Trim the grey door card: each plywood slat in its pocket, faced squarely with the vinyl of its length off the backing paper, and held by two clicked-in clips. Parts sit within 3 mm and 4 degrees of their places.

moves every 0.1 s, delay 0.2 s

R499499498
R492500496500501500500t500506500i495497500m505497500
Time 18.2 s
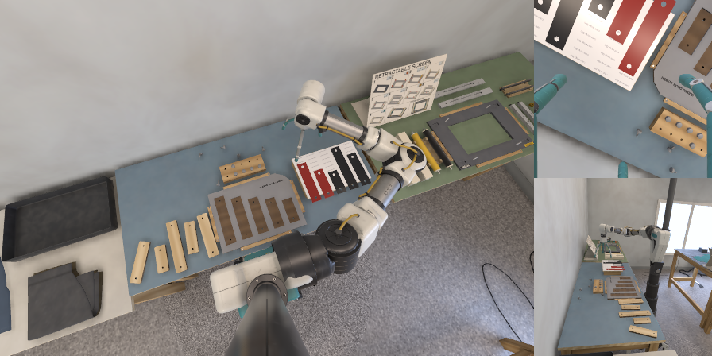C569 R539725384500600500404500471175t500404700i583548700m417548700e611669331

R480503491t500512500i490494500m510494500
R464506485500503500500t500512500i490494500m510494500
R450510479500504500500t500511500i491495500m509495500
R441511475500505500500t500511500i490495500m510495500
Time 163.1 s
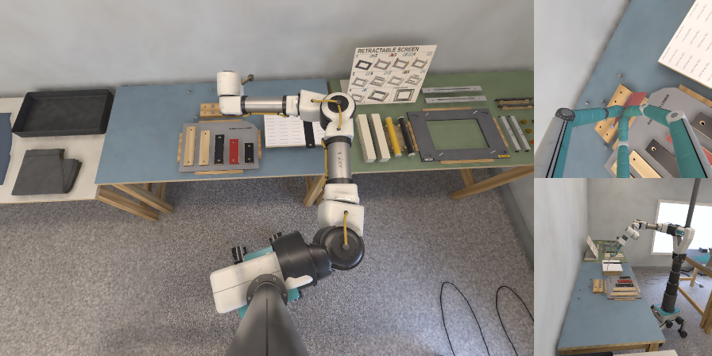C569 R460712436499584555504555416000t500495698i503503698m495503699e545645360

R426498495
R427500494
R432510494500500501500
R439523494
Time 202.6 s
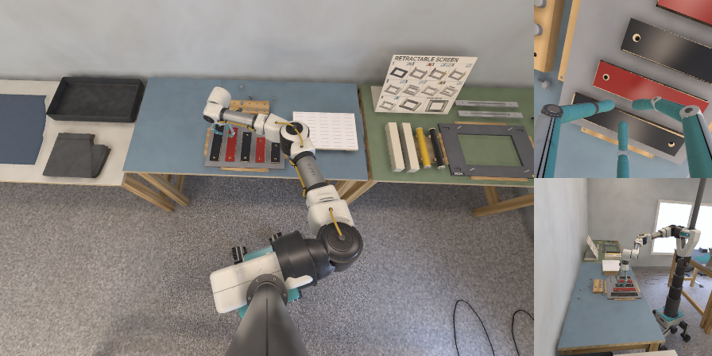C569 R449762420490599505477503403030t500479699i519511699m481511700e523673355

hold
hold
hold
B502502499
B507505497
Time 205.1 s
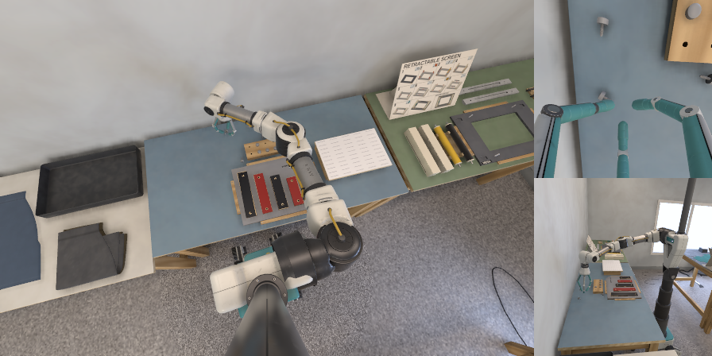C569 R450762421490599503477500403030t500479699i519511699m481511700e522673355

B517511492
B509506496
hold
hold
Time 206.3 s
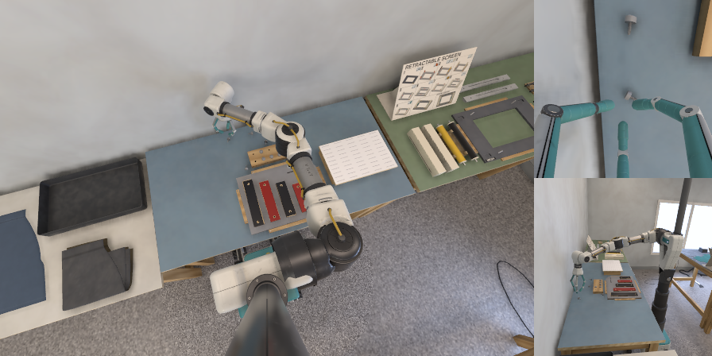C569 R449762421490599503477500403030t500479699i519511699m481511700e522673354

R503530504
R503531504
hold
hold
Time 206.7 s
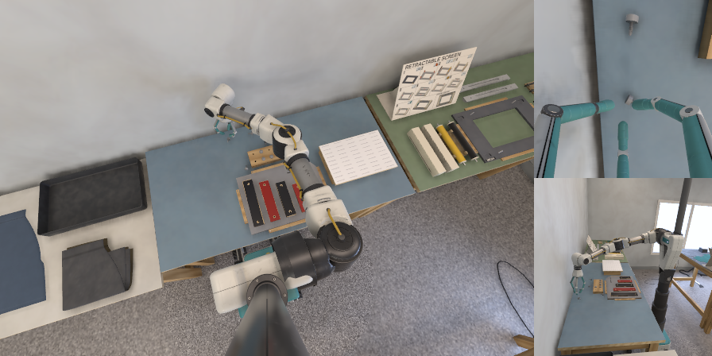C569 R450769422489599502477500403030t500479699i519511699m481511700e517677352

hold
R501499497
hold
hold
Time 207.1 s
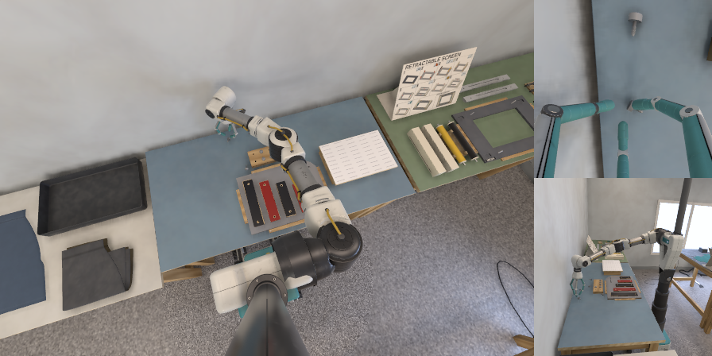C569 R450771423490599503477500403030t500479699i519511699m481511700e517678352

hold
R500505496
R500511495
R500515494
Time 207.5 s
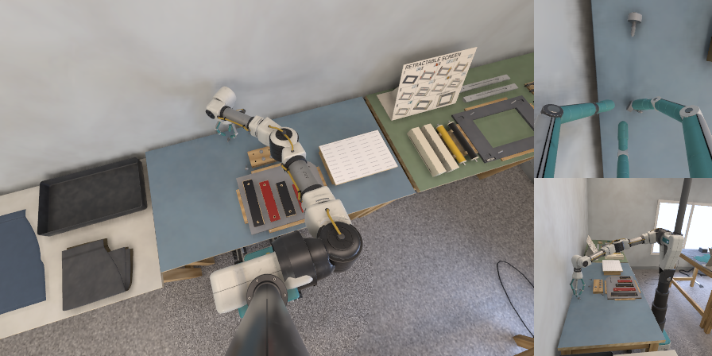C569 R451771423490599503477500403030t500479699i519511699m481511700e517678352

R500515495
R500513496
R500511497
R500507498
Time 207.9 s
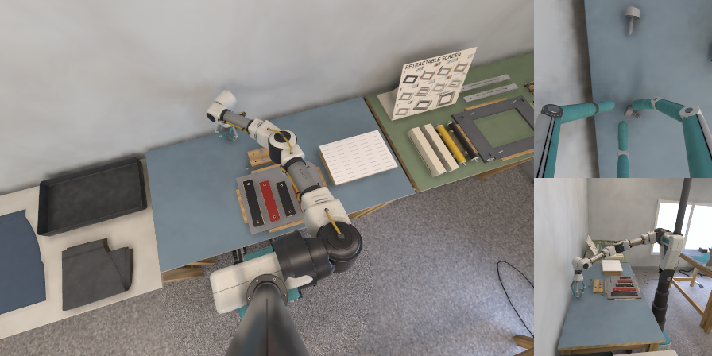C569 R451776422490599503477500403030t500479699i519511699m481511700e515681350

hold
hold
hold
hold
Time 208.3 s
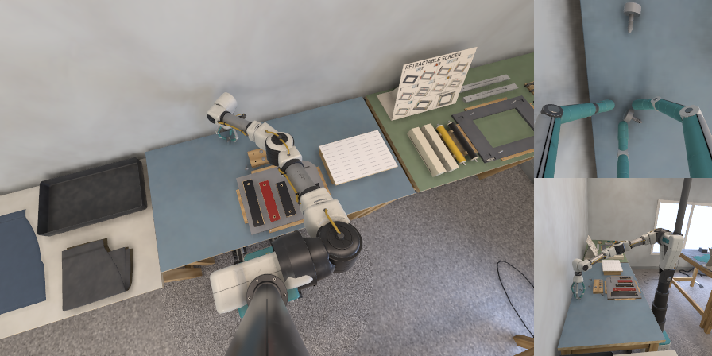C569 R451779422490599503477500403030t500479699i519511699m481511700e514682349

hold
hold
R500498496
Ri500499501
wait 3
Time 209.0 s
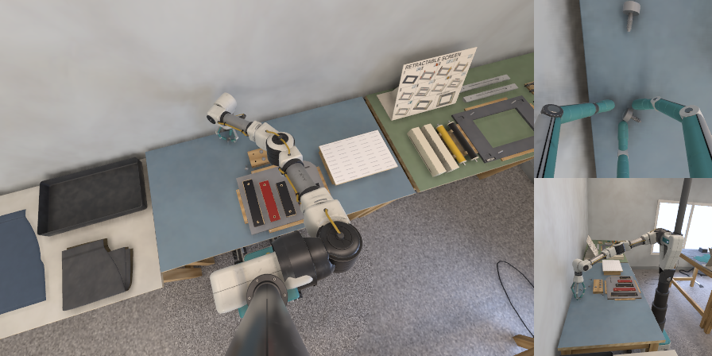C569 R450779421490599503477500403030t500479699i519510700m481511700e514682350

Rt500503500i497498500m503498500
Rt500505500i495497500m505497500
Ri495497500
Rt500505500i495497500m505497500
Rt500501500i498499499m501499499
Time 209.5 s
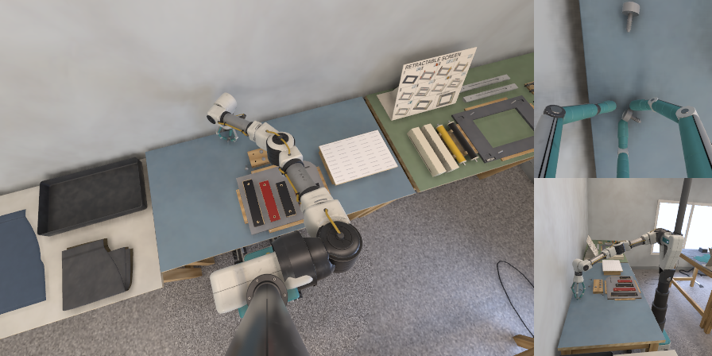C569 R451779421490599503477500403021t500483699i515508700m485509700e514682350

Rt500504498i493497497m507496497
Rt500508496i486493494m514493494
Rt500514494i479489491m521489491
Ri479490492m521491492
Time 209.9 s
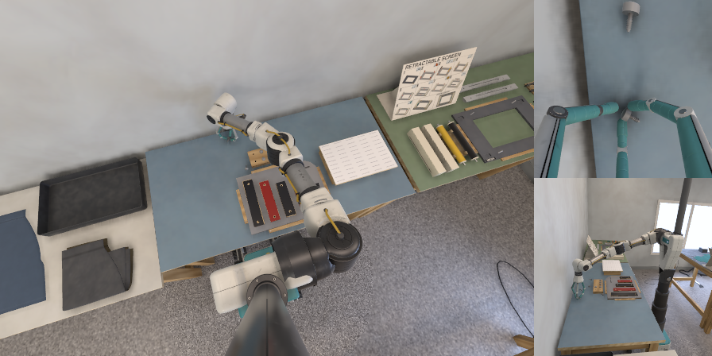C569 R451779421490599503477500403014t500489697i513505699m486505699e514682349

Rt500507498
R500497498i479493492m521493492
R501492498
R501487497
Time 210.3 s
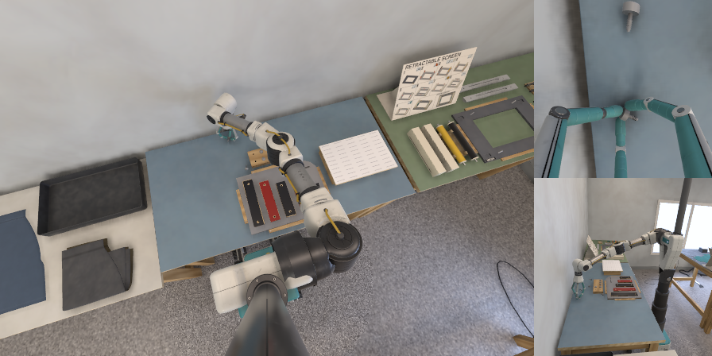C569 R451779421490599503477500403009t500493696i513502698m487503698e514682350

R502483497i479494492
R503482497
R502486497
hold
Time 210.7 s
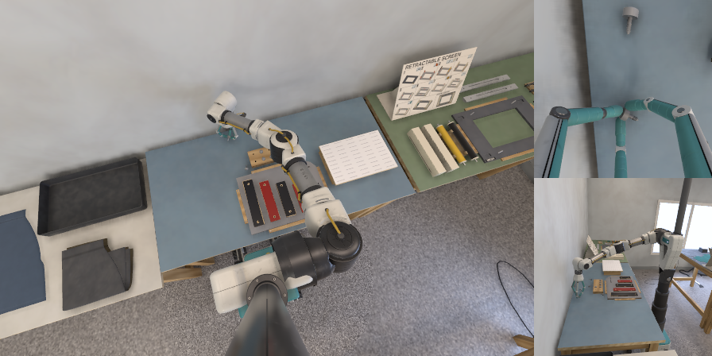C569 R451774421490599503477500403009t500493696i512503698m487503698e519680351

hold
hold
Rm522493492
Ri478494492
R500492496500501498500
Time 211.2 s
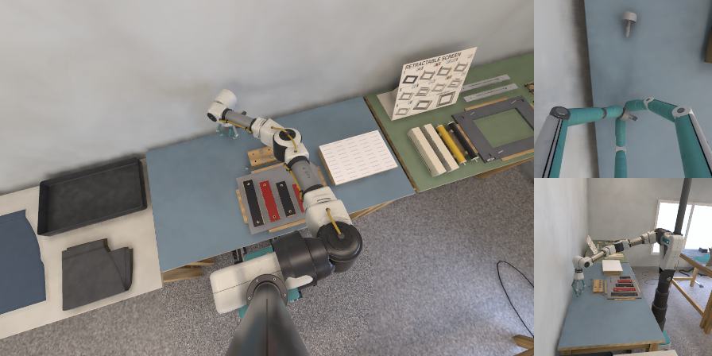C569 R451773421490599503477500403009t500493696i512503698m487503698e520679352

R502480493500503496500m522494492e504487504
R507473483503508491500
R516475468507514485500
R524485453510519480500i478495492
R529492445512522477500
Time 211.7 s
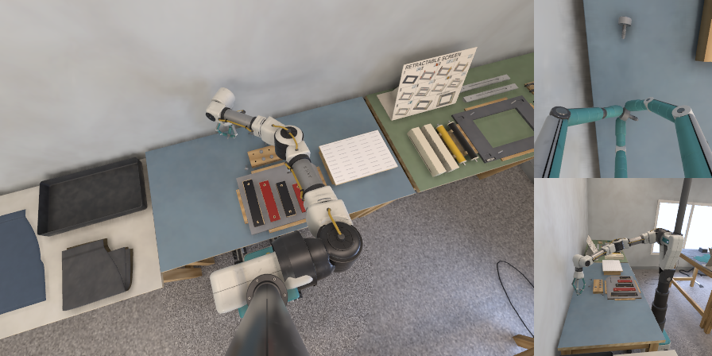C569 R453767418496600505472503404009t500494696i512503698m487504698e525675354

R530497442513523475500
R530500442513523474500e491503497
R530501442514523474500e483506495
R531501442515523475500e476503495
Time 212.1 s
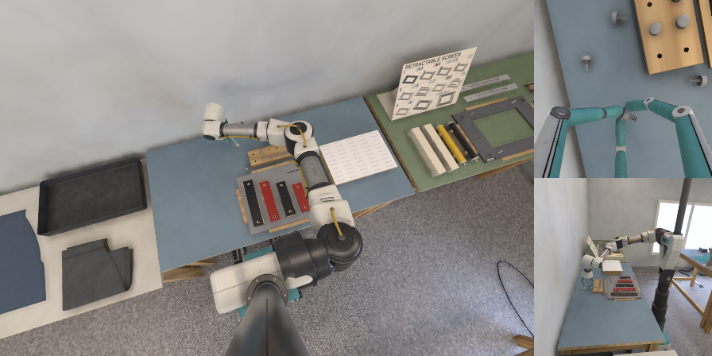C569 R464764402524596516453525415009t500494696i512503698m487504698e529675356

R531501441518522475500e472495494
R531502441520520476500e464485494
R532503441523518476500m523494492e456481491
R533503441524517477500e449482487
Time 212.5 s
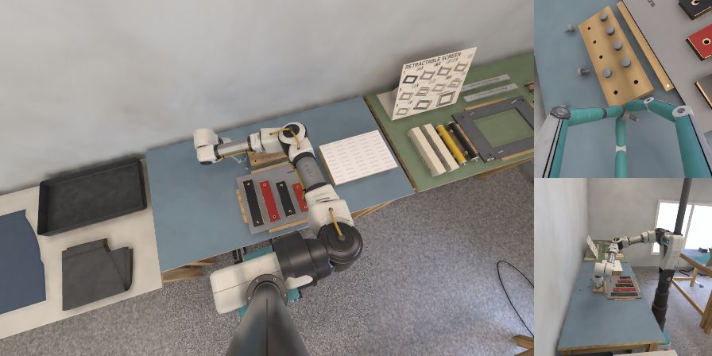C569 R476764383553582522445553436009t500494696i512503698m487504698e522674354

R534503442525517477500e443486481
R534503443525517477500t500505498i477495491e447498477
R531507449523516478500e455516474
R525513458520513482500m523494491e465528474
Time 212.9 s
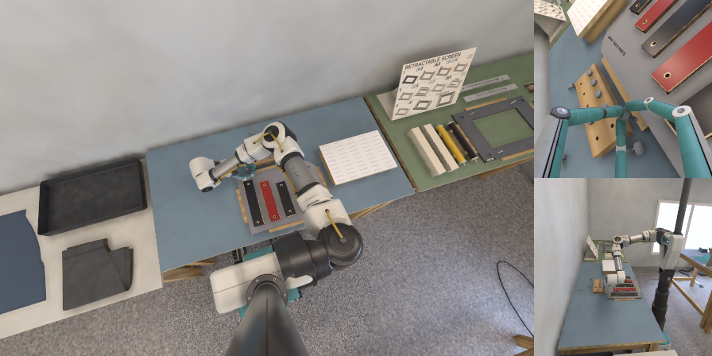C569 R489764364577557529453581464009t500494696i512503698m487504698e505669350

R516514471515509487500e476527478
hold
Ri478495492
hold
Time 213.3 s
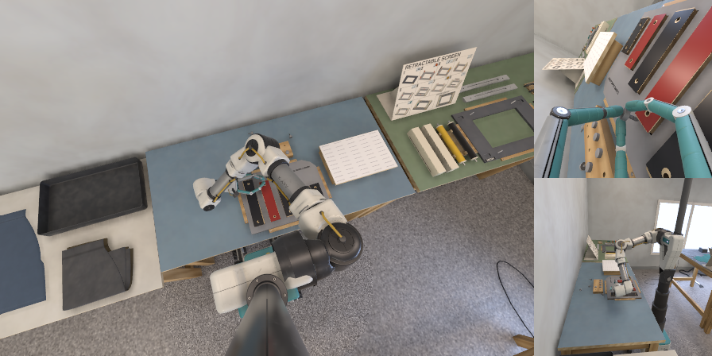C569 R498767352590534527467594489009t500494696i512504698m486504698e496676343

R500500498m524495492
Ri477495491m524495491
hold
Rt500504499
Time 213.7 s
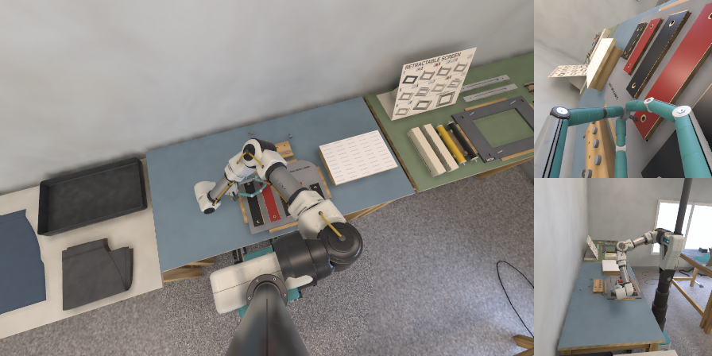C569 R499767351591533527468594491009t500494696i512504698m487504699e496677342

Rm523495492
R499499500i477495492
hold
Rm524495491
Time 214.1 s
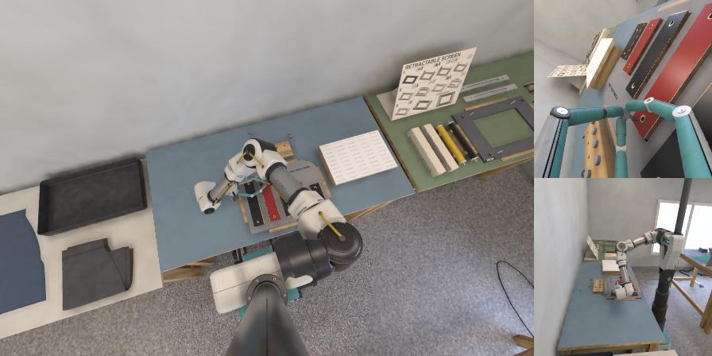C569 R499767351590533527468594491009t500494696i512504698m487504699e496677342

Ri477495491
hold
hold
R500501498
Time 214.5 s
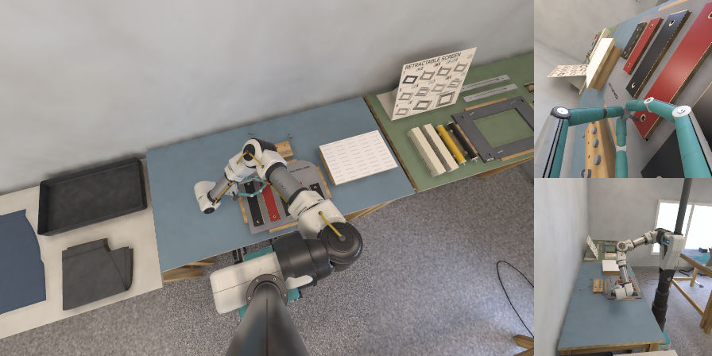C569 R498767351590533527468594491009t500494696i512504699m487505699e496677342

R501503497501500500500i477496491
R502505496
R502505496
R502504497501500500500
R502503499
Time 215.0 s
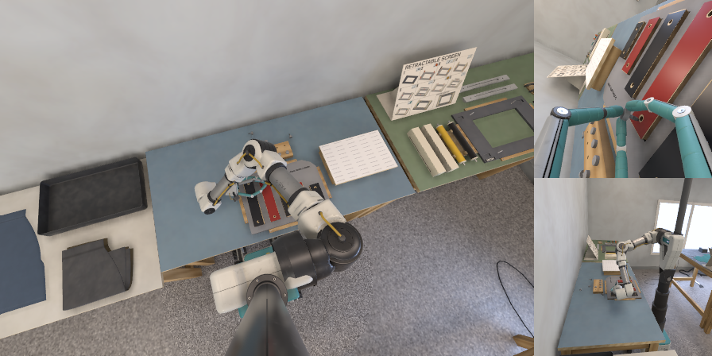C569 R499769351590533527468594491009t500494696i512504698m487505699e496678342

R502503501
R502503501
R501503501
R500503499t500503499
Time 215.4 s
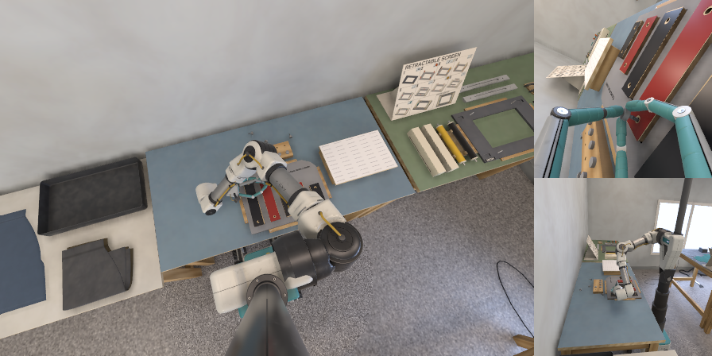C569 R500770351590533527468595492009t500494696i512504698m487505699e496679342

R499503498
R499504498
hold
hold
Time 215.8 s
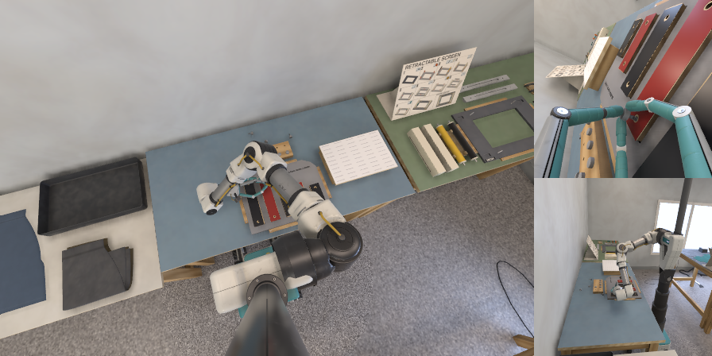C569 R500772351590533527468595492009t500494696i512504698m487505699e496680341

hold
hold
Rt500502499i488498496m512497496
R499498499t500499500i500500501m500500501
R499497499i501500500m499501500
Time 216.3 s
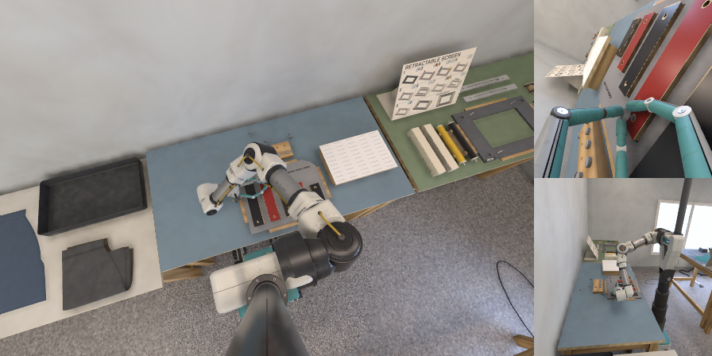C569 R500772351590533527468595492010t500494696i513504699m486505699e496681341

Rt500498500i501501500m499501500
R500497498t500498500i501501499m499501499
R500496499500500501500t500497500i502502499m498501499
R501490499497500509500t500492502i504504500m496504500
